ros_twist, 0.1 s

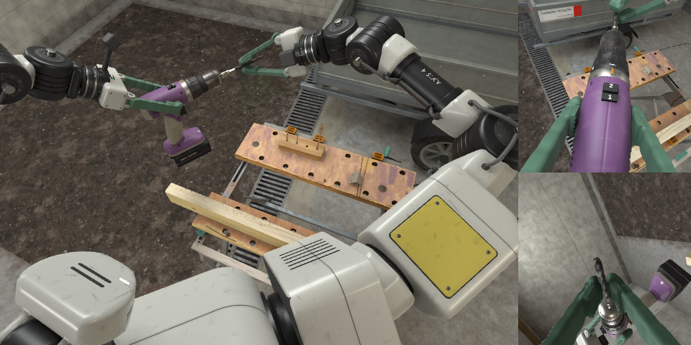R 692 -365 452, 57 72 -40, -47 -12 -88, 6. L 656 -153 442, 14 -75 -65, -98 -19 1, 55. Camera 52 -193 948, 53 -15 -83, -35 -94 -6

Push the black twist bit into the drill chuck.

right_twist: {linear: {x: -0.001, y: 0.039, z: -0.003}, angular: {x: 0.00, y: 0.00, z: 0.00}}
right_gripper: {position: 0.000}
left_twist: {linear: {x: 0.000, y: 0.000, z: 0.000}, angular: {x: 0.00, y: 0.00, z: 0.00}}
left_gripper: {position: 0.045}
